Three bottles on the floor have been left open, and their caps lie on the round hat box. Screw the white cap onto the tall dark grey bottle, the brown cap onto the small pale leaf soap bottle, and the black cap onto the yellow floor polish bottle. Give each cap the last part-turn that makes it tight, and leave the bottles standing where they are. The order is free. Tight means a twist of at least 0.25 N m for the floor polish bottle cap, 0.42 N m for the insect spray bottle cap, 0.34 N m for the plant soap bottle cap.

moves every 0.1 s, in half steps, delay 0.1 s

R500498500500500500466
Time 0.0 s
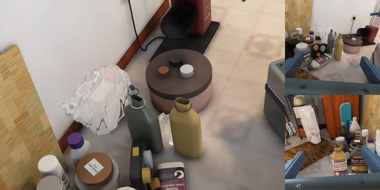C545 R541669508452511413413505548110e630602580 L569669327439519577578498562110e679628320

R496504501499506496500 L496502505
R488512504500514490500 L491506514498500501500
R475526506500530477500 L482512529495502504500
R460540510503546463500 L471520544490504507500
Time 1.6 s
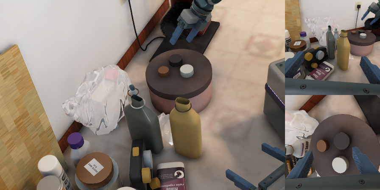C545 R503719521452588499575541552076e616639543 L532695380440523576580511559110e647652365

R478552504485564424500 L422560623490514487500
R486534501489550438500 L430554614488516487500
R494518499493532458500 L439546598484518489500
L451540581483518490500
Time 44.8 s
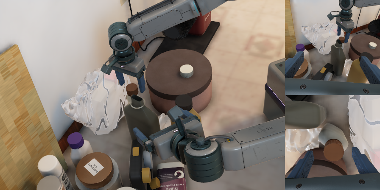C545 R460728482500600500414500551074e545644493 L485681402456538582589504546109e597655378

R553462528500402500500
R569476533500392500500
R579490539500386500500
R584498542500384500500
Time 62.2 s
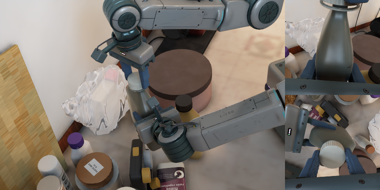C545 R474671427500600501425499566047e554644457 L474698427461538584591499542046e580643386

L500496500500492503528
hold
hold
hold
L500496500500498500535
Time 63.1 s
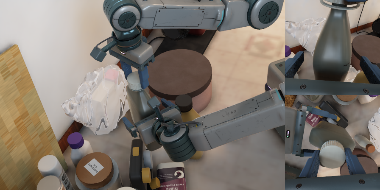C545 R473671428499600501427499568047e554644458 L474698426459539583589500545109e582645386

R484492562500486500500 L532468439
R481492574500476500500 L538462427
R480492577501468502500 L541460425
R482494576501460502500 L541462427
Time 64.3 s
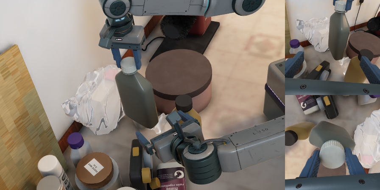C545 R466683455500600500404500528047e551648479 L485688405458539582589500545109e596655379

R503620500
R502610499
R502592499
R502570499
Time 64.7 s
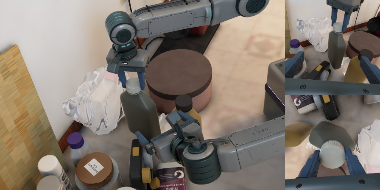C545 R466705455500600500403500526047e553650480 L485688405458539582589500545109e596655379

R502548499
R502528499
R500514500
R500504500
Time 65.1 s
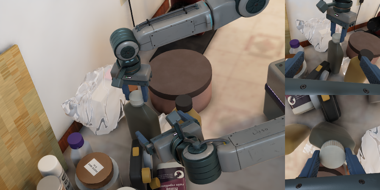C545 R466716455500600500403500526047e553650479 L485688405458539582589500545109e596655379

R500498500
hold
hold
hold
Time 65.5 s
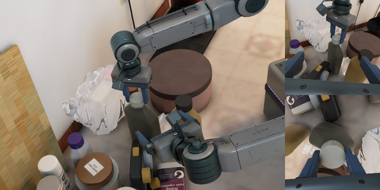C545 R466718455500600500403500526047e552649479 L485688405458539582589500545109e596655379

hold
R500500500500500500527
hold
hold
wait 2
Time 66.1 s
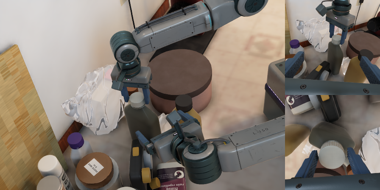C545 R466718455500600500403500526068e552649479 L485688405458538582589500545109e595655379

hold
R502494499
R502486499
R503472500
R504452505500500503500
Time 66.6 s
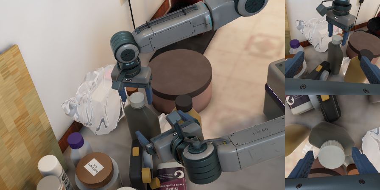C545 R466718455500600500403500526074e552649479 L485688405458539582589500545109e595655379

R505434514499500508536
R507418530495500516500
R512412543492500523500
R514416552492500529500
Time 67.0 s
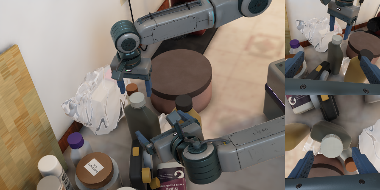C545 R466709457496600499404496526074e556652482 L485688405458538582589500545109e595655379

R515428554490500530500
R513446545492500526500
R511464534494500519500
R506480518
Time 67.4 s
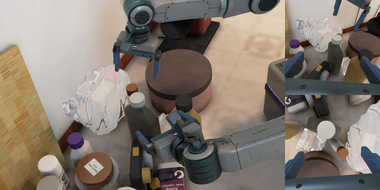C545 R469697465480598493405482527110e565658493 L485688405458538582589500545109e595655379

hold
hold
R500496500
hold
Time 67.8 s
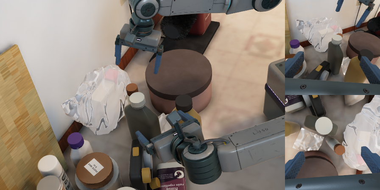C545 R469694468476597492406478527110e568659496 L485688405458538582589500545109e595655379

hold
hold
hold
hold
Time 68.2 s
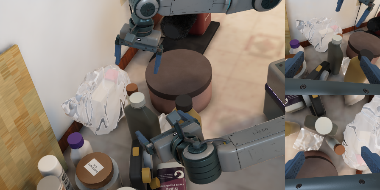C545 R469694468476597492406479527110e568659496 L485688405458539582589500545109e595655379

hold
hold
hold
hold
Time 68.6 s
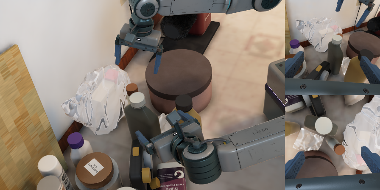C545 R469694468476597492406479527110e568659496 L485688405458538582589500545109e595655379

done
